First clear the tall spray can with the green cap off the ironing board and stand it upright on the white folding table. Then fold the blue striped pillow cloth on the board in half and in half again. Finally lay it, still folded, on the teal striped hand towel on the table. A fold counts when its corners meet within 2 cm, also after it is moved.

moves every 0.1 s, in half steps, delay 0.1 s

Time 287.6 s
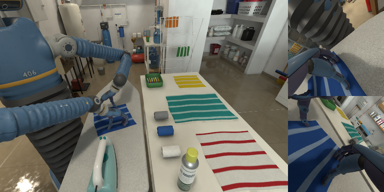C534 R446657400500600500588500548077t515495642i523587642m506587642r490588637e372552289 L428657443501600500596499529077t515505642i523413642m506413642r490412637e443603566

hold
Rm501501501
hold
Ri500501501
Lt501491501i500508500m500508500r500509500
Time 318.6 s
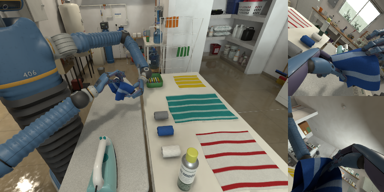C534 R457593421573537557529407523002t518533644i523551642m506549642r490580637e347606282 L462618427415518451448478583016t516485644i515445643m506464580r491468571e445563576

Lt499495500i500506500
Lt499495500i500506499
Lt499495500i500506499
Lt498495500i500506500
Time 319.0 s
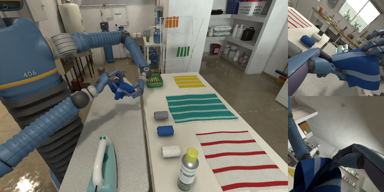C534 R457593421573537557529407523002t518533644i523551642m506549642r490580637e347606282 L462618427415518451448478583009t516482644i515452642m506464580r491468571e445563576

Lt498495500
Lt498495500i500504500
Lt499495500
hold
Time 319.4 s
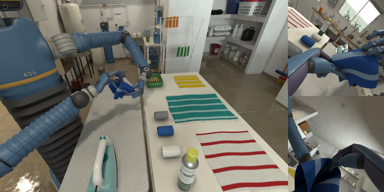C534 R457593421573537557529407523002t518533644i523551642m506549642r490580637e347606282 L462618427415518451448478583004t516479645i515457643m506464580r491468571e445563576

hold
Lt499495500
hold
hold
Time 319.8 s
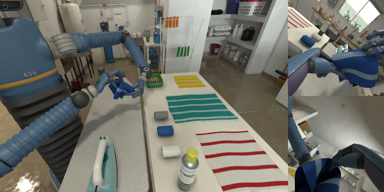C534 R457593421573537557529407523002t518533644i523551642m506549642r490580637e347606282 L462618427415518451448478583003t516478645i515457643m506464580r491468571e445563576

hold
Lt499497500i501506498
Lt499489500i502513494m500501497r500500497
Lt500480500i504519490m500500496r500500496
Lt500477499i504521488m500500496
Lm500500496r500499496
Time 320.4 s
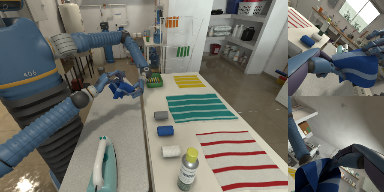C534 R457593421573537557529407523002t518533644i523551642m506549642r490580637e347606282 L462618427415518451448478583002t516478645i515458643m506464578r491468568e445563576

hold
Lm501500496r500499496
Lm501500496r500499497
Lr500499497
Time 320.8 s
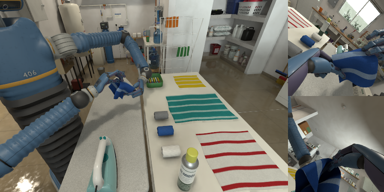C534 R457593421573537557529407523002t518533644i523551642m506549642r490580637e347606282 L462618427415518451448478583002t516477645i516458643m506463575r491467563e445563576

Lm500500496r500499497
Lr500499497
Lm500500496
Lm500500496r499499498
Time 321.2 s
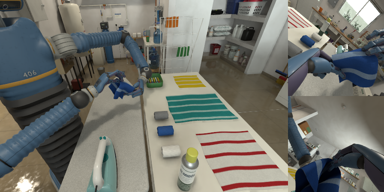C534 R457593421573537557529407523002t518533644i523551642m506549642r490580637e347606282 L462618427415518451448478583002t516477645i516458643m506463573r491465559e445563576

hold
Lm500500496
hold
Lm501499496
Lm501500497
hold
Lm500501497
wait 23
R494490509
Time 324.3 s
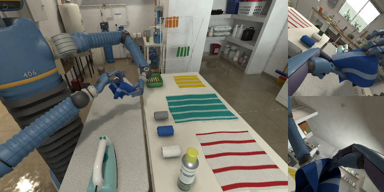C534 R457593421573537557529407523002t518533644i523551642m506549642r490580637e347606282 L462618427415518451448478583002t516477645i516458643m506463568r490465557e445563576

R490484516
R488482522
R488482522
R488480522
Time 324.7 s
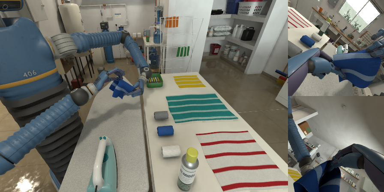C534 R456591425573537557529407523003t518532644i522550642m506549641r490580637e349604283 L462618427415518451448478583002t516477645i516458643m506463568r490465557e445563576

R487480519
R491486512500500500500i500497499
hold
hold
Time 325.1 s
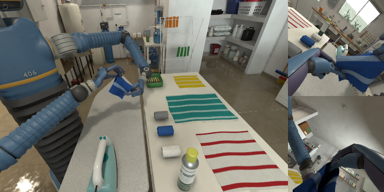C534 R455589428573538557530407523003t517531644i523549641m506549641r490580637e353601283 L462618427415518451448479583002t516477645i516458643m506463568r490465557e445563576

hold
hold
hold
hold
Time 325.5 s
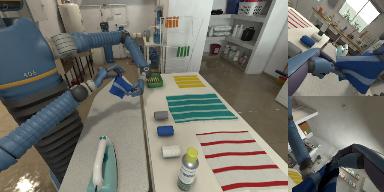C534 R455589428573538557530407523003t517531644i523548641m506549641r490580637e353601283 L462618427415518451448479583002t516477645i516458643m506463568r490465557e445563576

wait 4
R497498497 Lt500484501i502514492m500501499r501500501
R498500493 Lt499508503i498484502m500500502r501502505
R500500492 Lt499535499i498455503m500504506r501504509
R500500492 Lt500541496i499442500m500502510r500502507
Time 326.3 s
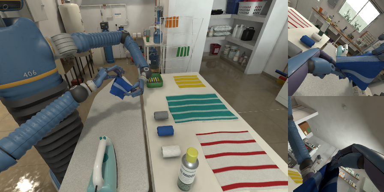C534 R455589427573538557530407523002t517532644i523549642m506548641r490580637e352602283 L462618427415518451448478583020t515487648i515439646m506464571r491467563e445563576

R500502492 Lt500528495r500501507
R500504492 Lt500516495i501480496m500500506r500501505
R500502492
R500502492e500502502
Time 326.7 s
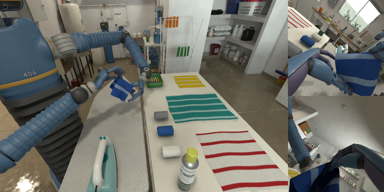C534 R456591425573538557530407523001t517532644i523549642m506548641r490580637e350604283 L462618427415518451448478583074t515520641i515396642m506466580r491469570e445563576

R500502492
R500502492
R500504492
R500502492
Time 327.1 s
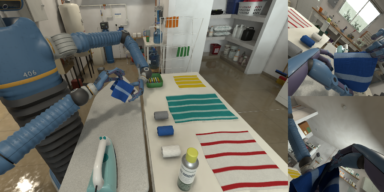C534 R457592424573538557530407523001t517532644i523549642m506548641r490580637e349604283 L462618427415518451448478583076t515521641i515396642m506466581r491469570e445562576

R500502492
R498502491
R498502491
R500502492
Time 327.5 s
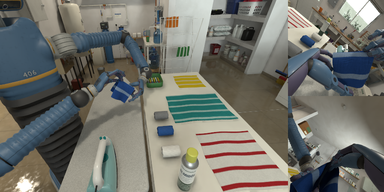C534 R457593422573538557530407523001t517532644i523549642m506548641r490580637e347606282 L462618427415518451448478583076t515521641i515396642m506466581r491469570e445562576

hold
hold
hold
hold
